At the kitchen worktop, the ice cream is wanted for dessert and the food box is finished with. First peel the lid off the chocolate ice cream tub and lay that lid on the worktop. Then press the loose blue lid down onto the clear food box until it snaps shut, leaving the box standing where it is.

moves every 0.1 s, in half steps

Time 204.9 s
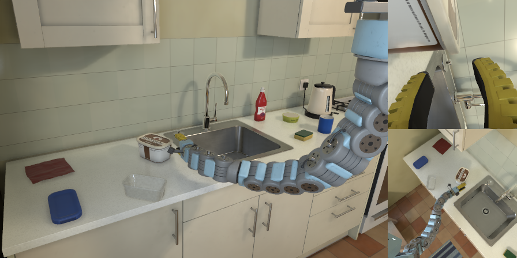C522 R483642578462508592491401506051e559636491

R473508507
R477504499
R485504496
hold
hold
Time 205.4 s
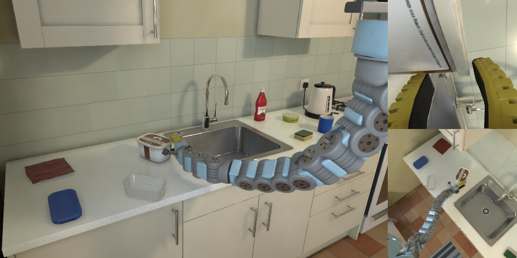C522 R478643578463508592492400505051e552634490

hold
R496438498505500487460
R493386497511500473460
R492416499508500480460
R497470500504500495473
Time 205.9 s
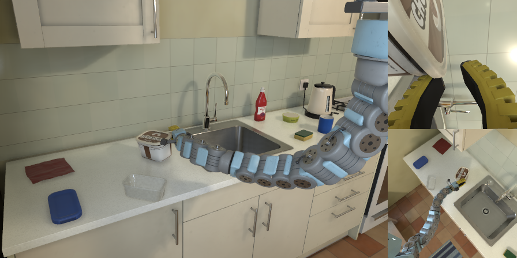C522 R477627578463509593479402501014e552627492

hold
hold
hold
hold
R514492488
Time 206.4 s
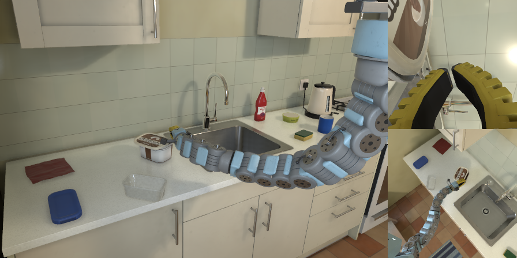C522 R477627578463508593479402500005e552627492

R529482475497500500540
R538486467490496500540e560500519
R534490462483490500540e565488528
R531494457476486500540e566480532
R528498456470484499540
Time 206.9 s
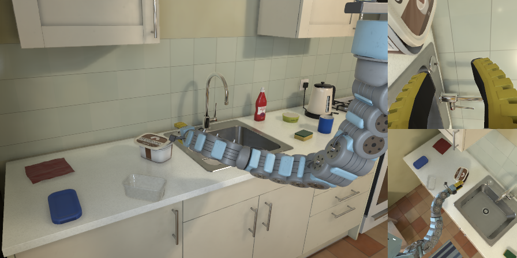C522 R486623568457520588479403511058e568626498

R527500455468482500533
R526500457468482500500
R522500465474486498500
R513498476483490500500
R505498487490494500500
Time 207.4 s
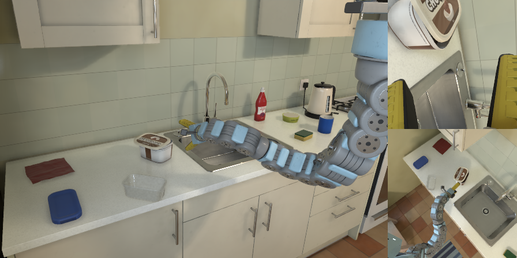C522 R492623557446540574476408531092e579622503

hold
hold
hold
hold
hold
R489506495504494502460
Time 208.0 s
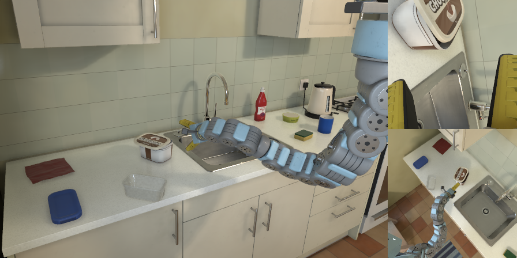C522 R492623557445541573475409532092e579622504

R476514490509488506460
R461520483511482509460
R448524478514476510460
R443526474515472511467
R443528474516472513500
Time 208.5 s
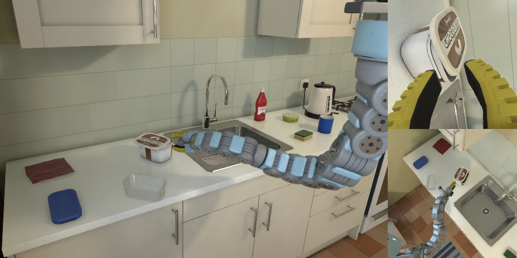C522 R479630552428527564478404516033e580628502

R441528475516472513500
R441530475516472513500
R444528476516472513500
R449528479515474511500
R457520494510482508500
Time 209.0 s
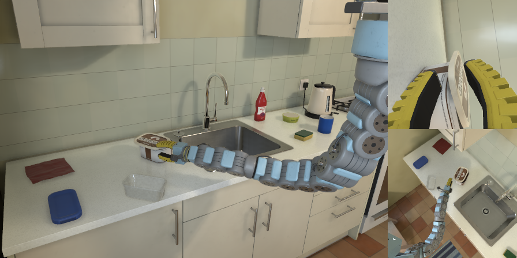C522 R464637546413510548487401498033e575636499

R461512507505490504500
R462506519
R466508524500498500500
R473508521
R480500521
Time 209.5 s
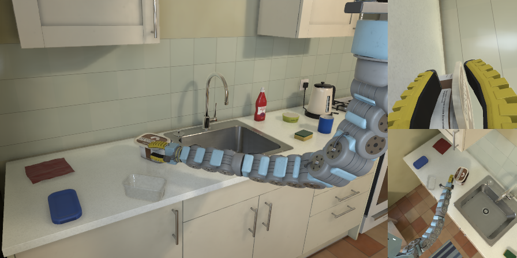C522 R455639552411508545489401495033e565632498

R483494521500502500500
R485496517e466476482
R490502510e478488489
Re489496495
hold
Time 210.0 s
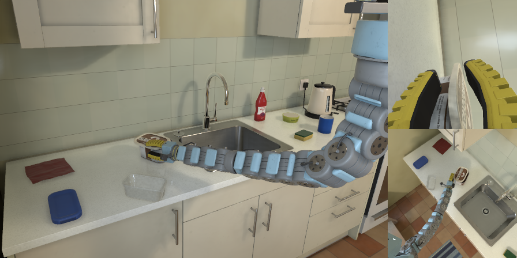C522 R452639554411508545489401495033e557626495

R502502503499500498474
hold
hold
hold
hold
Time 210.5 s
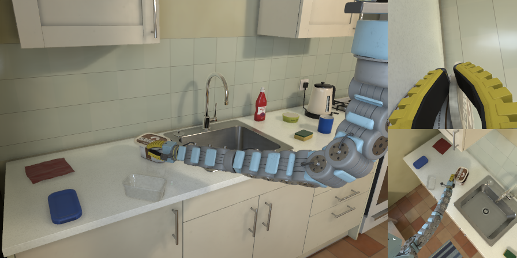C522 R452639555411509545488401496008e557625494

hold
R500500500500500500497
hold
hold
hold
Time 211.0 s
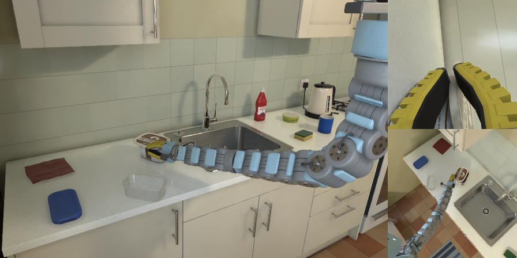C522 R452639554411509545488401496006e557625494

hold
R500484500498500501500
R500468500497502502500
R500460500497502502500e499474496
R500456500497500502500e499470496
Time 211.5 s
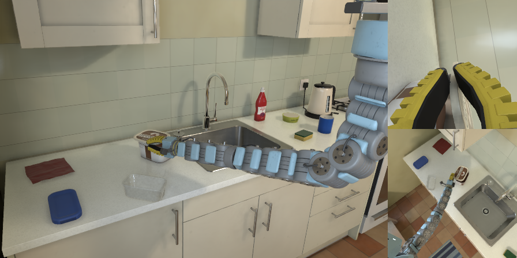C522 R452632554411508545490401498006e557621493

R500464500496500501500e503478505
R497476500496502501500e510492510
R500482500e510500515
R501486502500500503500
R500492500
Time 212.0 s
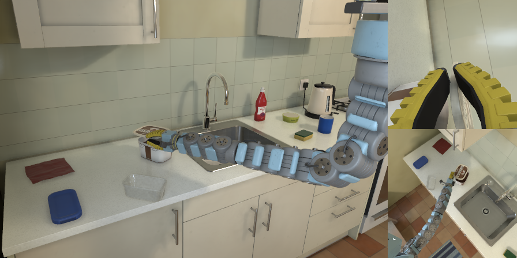C522 R452626554411508546491400500006e558617495

hold
hold
hold
hold
R512498486503496505500
R524500471505492511500
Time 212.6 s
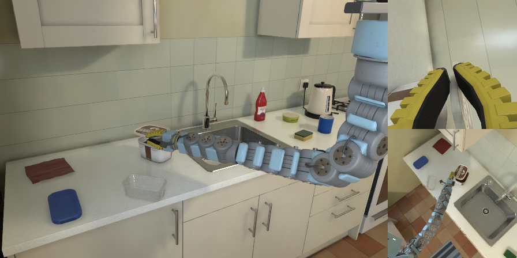C522 R453625553411506545493400499006e561619497

R533504463504492509500
R530500459503496508500
R530502459503498508500
R533502460501500509500
R535500456500504507500
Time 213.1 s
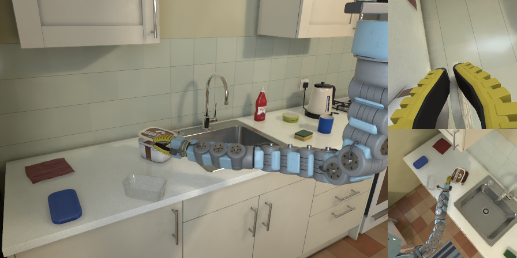C522 R461626544409499542499400497006e576623502

R539500451498506504500
R539500451497506502500
R542500449497506500500
R546500444496504498500
R551500437495504496500
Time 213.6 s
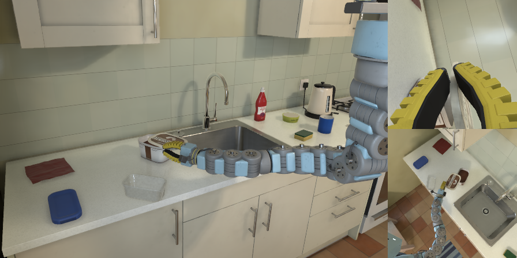C522 R474627529412501548499400500006e588624502

R554500433495502493500e543514485
R551504433494500492500e543524478
R544516445492498489500e537528477
R534528457493494486500e531530478
R523542474493494486500e522534480
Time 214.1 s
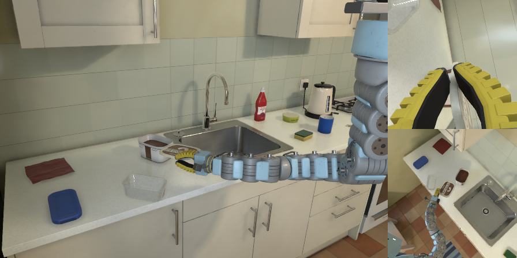C522 R487632512413513547488401507006e599630497

R512554489493496486500e516532484
R504560495493496486500e506524491
R502560499494498487500
R501548502496500491500
R500538500497500492507
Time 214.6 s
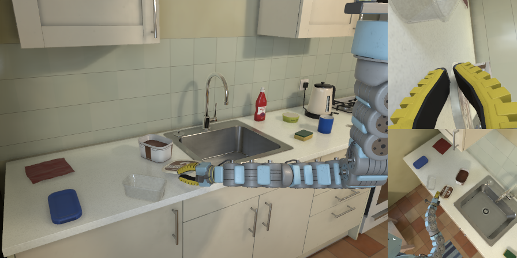C522 R489647511414526544477403512006e600637494

R500530500497500495500
R502524499498500497500
R502512499
hold
hold
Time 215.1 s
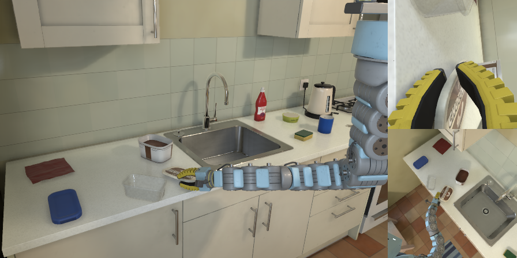C522 R489652511415529544474404513014e601638493

hold
R495498489499500498503
R488494479
R487484478500500500500
R491472484
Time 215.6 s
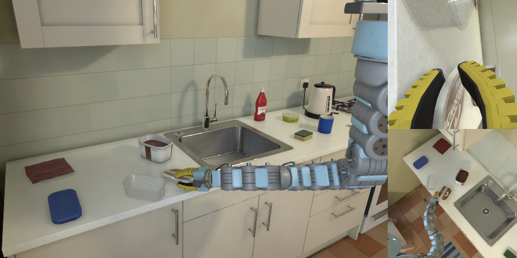C522 R487649507415530543474404514019e598637492

R493456490500502500500
R492446499496506501500
R485452517486518500500
R478462532477528502540
R474474543471538501540
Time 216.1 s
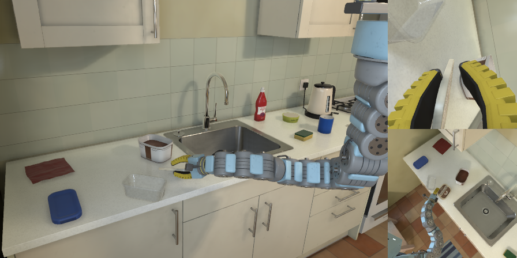C522 R483638511422536552478407530029e589631492

R474484550467546501540
R473488548462550502540
R474494547461550500534
R475500542461550500500
R474500533461548500500
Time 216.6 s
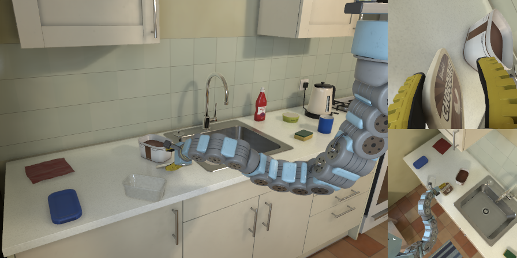C522 R476636524449556565501425566059e563626484

R475502527461548500500
R476504522461548500500
R476506514460548499500
R479508508460548499500
R482504503460546501500
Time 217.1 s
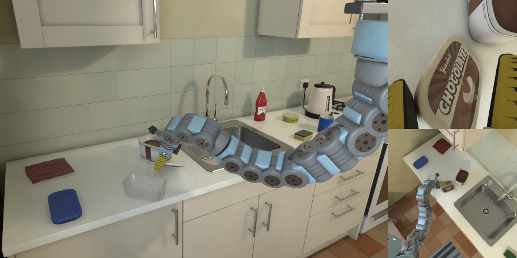C522 R470637529474577558532451581092e537610479

R486504498458544500500
R488502494458544500500
R491502487458546500500
R497502482458544500500
R498502477460544499500
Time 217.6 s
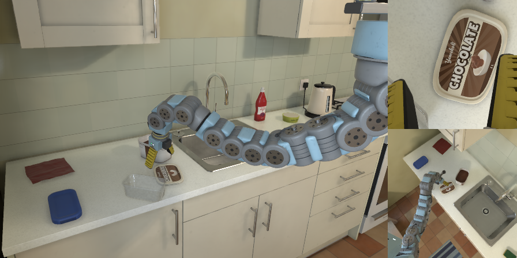C522 R467638526494596527569485571092e522591484

R500502476460542499500
R501502473463538499500
R503502481470530499500e488446525
R501500484480520499500e489450508
R500500490490510500500
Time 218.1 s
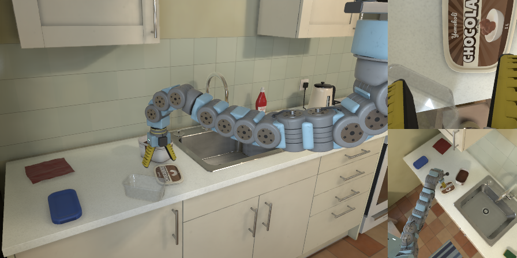C522 R468639520500600501587500550092e517575491

hold
hold
R497500500500500500500
hold
hold
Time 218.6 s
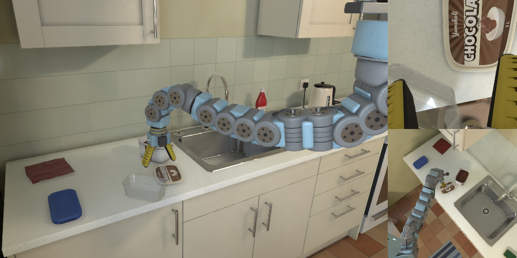C522 R467638520499600500587500549092e517574491

B505501500
B514504500
B523509500
R498498497 B532513500
B541515500
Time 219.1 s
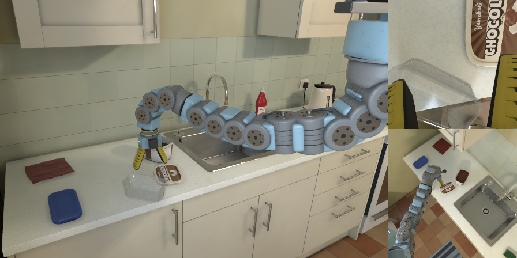C522 R457639514500600500587500549092e508574486

B549517500
B554519500
B557521499
B560523499
B562523500
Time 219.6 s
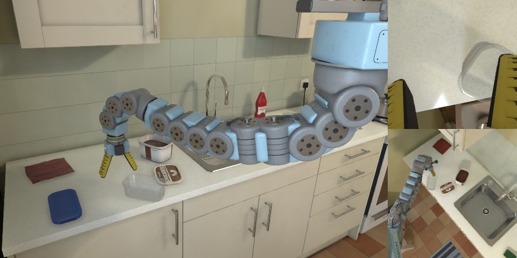C522 R428638498499600500587500549092e480574471

B562522500
B560522500
B556521500
B551519500
B545516500
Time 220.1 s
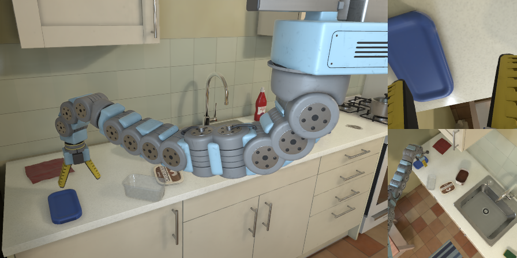C522 R398638481499600500587500549092e450574454

B538514500
B530511500
B521507500
B511504500
hold
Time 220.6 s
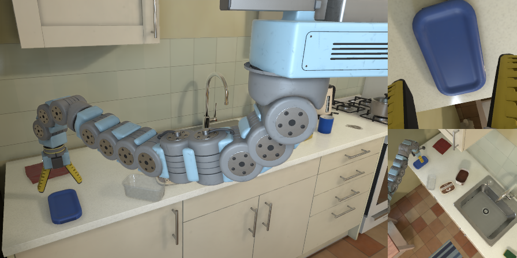C522 R386638475500600500587500549092e436574446

hold
hold
hold
hold
hold
R500518500503500500500e500506490
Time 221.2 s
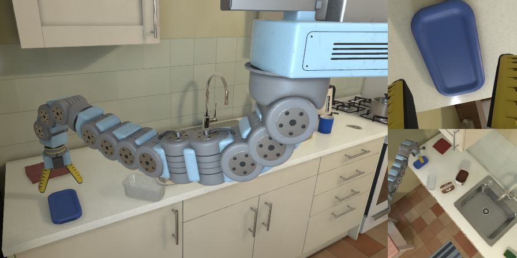C522 R387639475499600501587500549092e436574447

R499536498504500502500e501506480
R502550496505500504500e497500471
R499552498508500504500e499508471
R500546497
R503536500504502502500
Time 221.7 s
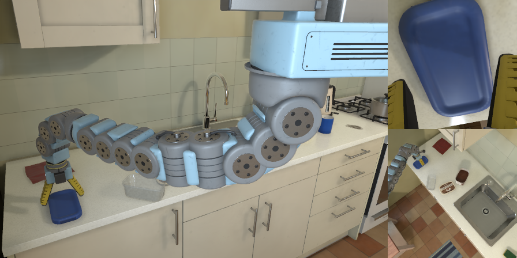C522 R387652475498600505587500549092e436576441

R500530500
R500530497
R500526500
R501522502
R498514501
